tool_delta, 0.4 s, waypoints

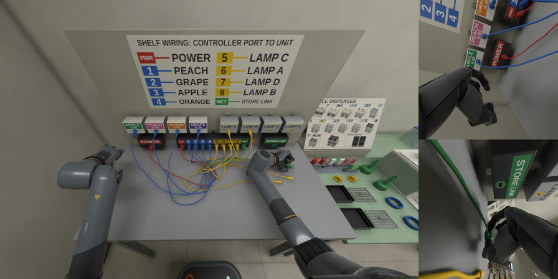R 410 601 419, 72 65 -26, 51 -24 83, 3, tips 16 32 107, 25 58 110, 6 45 63, -14 42 56. L -414 480 354, -52 81 27, -23 18 -96, 16, tips 17 -24 108, 26 -68 109, 6 -44 75, -13 -40 66. Base. Camera 621, 0 70 71, 100 0 0

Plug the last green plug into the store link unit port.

R457514460498503493497t502509496i499489494m500500500r500499500 L500500500t500501500i500501500m500500500r500500500
